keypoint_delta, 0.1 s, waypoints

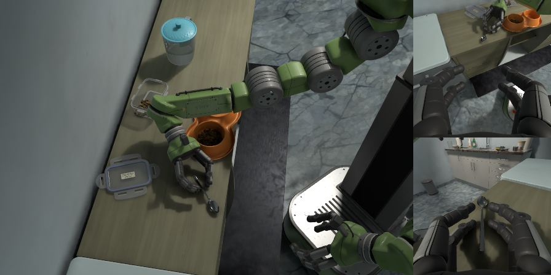R -20 1100 591, 46 34 -82, -87 0 -49, 22, tips 18 -19 147, 18 19 147, -18 19 147, -18 -19 146. L 230 967 379, -60 69 40, 56 1 83, 64, tips 18 40 147, 18 -40 147, -18 -40 146, -18 40 146. Camera 1128, 0 82 57, 100 0 0

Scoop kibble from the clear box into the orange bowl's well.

R500501500496500498504500502t500500501i500500500m500478491r500522491 L499500500506501504500501497t500499500i500500500m500499500r500501500
